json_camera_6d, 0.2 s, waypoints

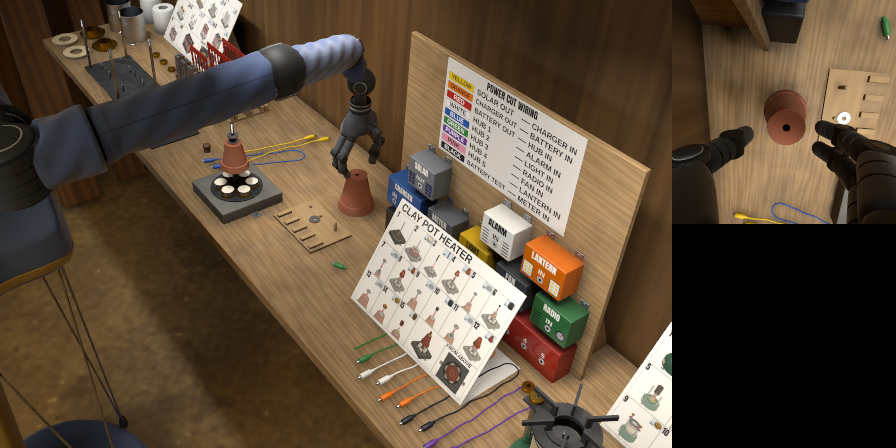R 63 -173 2260, -1 78 63, -82 36 -45, 78, tips 0 -51 177, 15 50 178, -15 49 178. Base. Camera 1439, 1 -78 -63
{"arm": {"position": [0.063, -0.173, 2.260], "rotation": [0.576, 0.519, -0.631, -0.817, 0.358, -0.452], "gripper": 0.078, "thumb": [0.000, -0.051, 0.177], "index": [0.015, 0.050, 0.178], "middle": [-0.015, 0.049, 0.178]}, "base": [0.000, 0.000, 0.000]}

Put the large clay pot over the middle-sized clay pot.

{"arm": {"position": [0.064, -0.158, 2.270], "rotation": [0.576, 0.519, -0.632, -0.818, 0.358, -0.451], "gripper": 0.078, "thumb": [0.000, -0.051, 0.177], "index": [0.015, 0.050, 0.178], "middle": [-0.015, 0.049, 0.178]}, "base": [0.000, 0.000, 0.000]}
